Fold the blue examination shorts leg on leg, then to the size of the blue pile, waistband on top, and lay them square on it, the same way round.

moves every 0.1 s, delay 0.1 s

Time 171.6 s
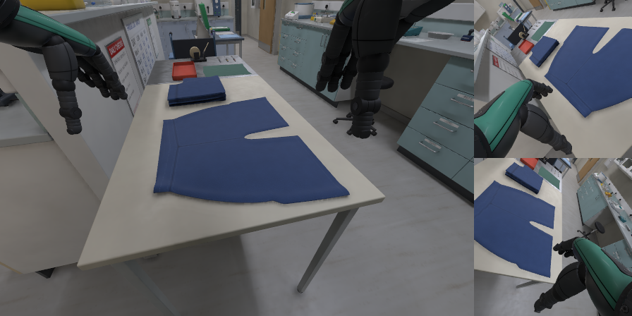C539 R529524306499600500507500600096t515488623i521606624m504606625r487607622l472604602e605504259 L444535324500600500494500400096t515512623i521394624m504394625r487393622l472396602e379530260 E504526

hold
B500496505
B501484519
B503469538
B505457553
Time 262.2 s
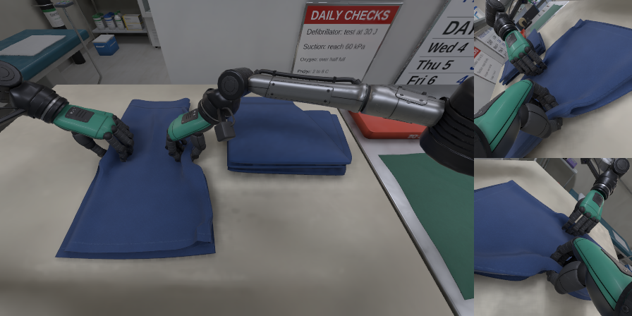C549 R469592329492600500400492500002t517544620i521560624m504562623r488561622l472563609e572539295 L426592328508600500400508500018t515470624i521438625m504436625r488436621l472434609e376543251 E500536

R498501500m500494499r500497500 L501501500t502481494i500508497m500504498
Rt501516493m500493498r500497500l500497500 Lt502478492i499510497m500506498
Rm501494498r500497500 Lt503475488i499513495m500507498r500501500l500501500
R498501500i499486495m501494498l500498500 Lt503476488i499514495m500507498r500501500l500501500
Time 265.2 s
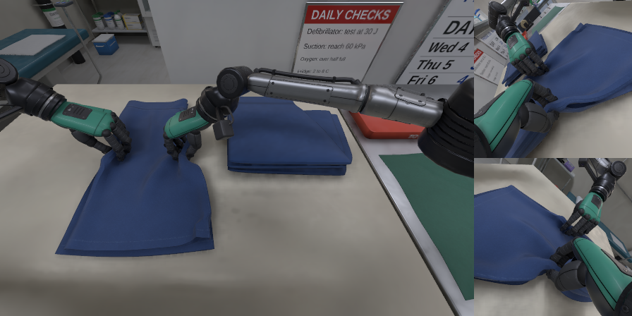C549 R468590328489599501401489499000t516544622i521560626m503558625r487553622l472553609e572539295 L426590328510600501400510500000t516455622i525441625m504441625r488447622l473446609e376542251 E500536

R501490500501500502500e504495499 L500490500501500497500
R501489500501500503500l500499500e505495499 L499489500501500497500
R501489500501500503500 L499489500501500497500t507468480i500526488m501513494
R501489500500500503500 L499489500501500497500
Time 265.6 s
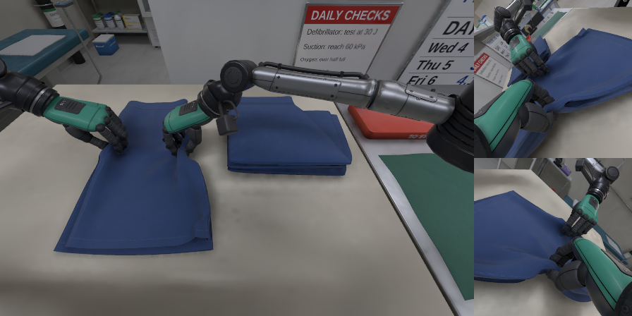C549 R468585329485599502401485499000t516544622i521560626m503558625r487552622l472553609e574538294 L426586328514599502401514500000t513454621i518440626m503442625r488447622l473446609e375542250 E500536

R501488500500500502500 L499489500501500497500
R501489500501500502500 L499489500500500497500l500501500
R501489500501500503500 L499489500500500497500i497525489
R501489500501500503500 L500489500501500497500
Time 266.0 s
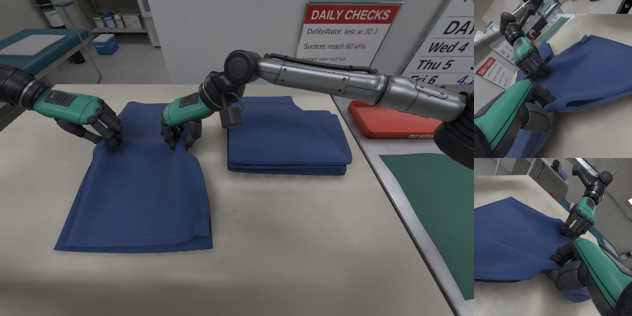C549 R468581329482598503402482499000t516544622i521560626m503558625r487552622l472553609e575537294 L426581329518598503402518500000t515454621i522440626m503442625r488447622l473446609e375541249 E500536

R501489500501500502500 L500489500r500501499e499495499
R501490500501500502500 L499490500501500498500t505467480i495524489
R501491500501500502500 L499490500501500498500m501513494
R501492500500500502500 L499492500501500498500r500501500
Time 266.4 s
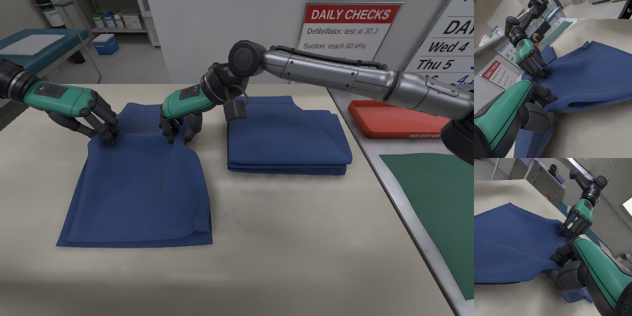C549 R468576329478598504402478499000t516544622i521560626m503558625r487552622l472553609e577537293 L426577329521598505402521500000t515454622i523441626m504442625r488448621l473447609e375540249 E500536

R501492500500500502500 L500493500501500498500i497525488
R501494500 L499494500500500498500
R501496499501500501500i498473488 L500496499
Li498526488
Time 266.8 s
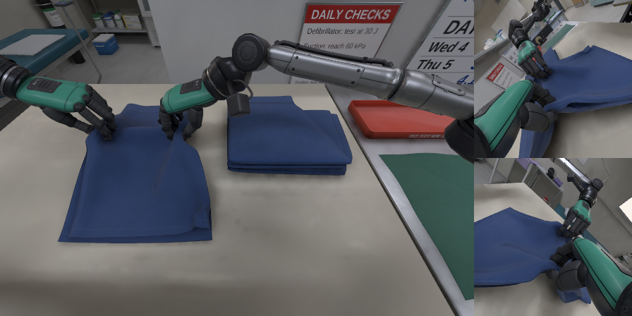C549 R469574329476597505403476498000t516544622i521560626m503558625r487552622l472553609e578536293 L425574329524597505403524501000t514454622i521440626m503442625r487448622l473447609e375539248 E500536

Rr501498500
hold
Rt505534480m502487494
hold
L500499500
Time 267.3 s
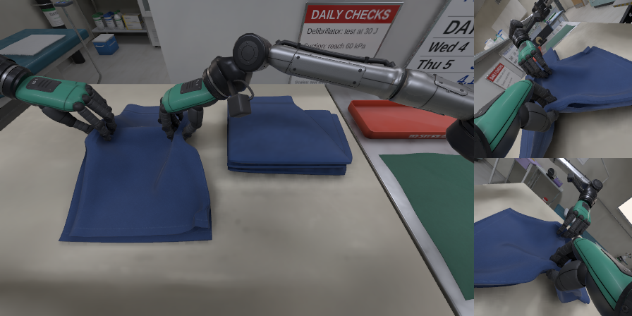C549 R469574329476597505403476498000t516544622i521560626m503558625r488551622l472553609e579536293 L426574329524597505403524501000t515454622i523440626m503442626r487448622l473447609e375539248 E500536

R500495500i498472487 L500495500501500499500
R500489500501500502500m501486493e502494499 L500489500502500498500
R501485500502500502500t504534479 L500485500503501498500
R501484500503500502500 L500483500503501498500
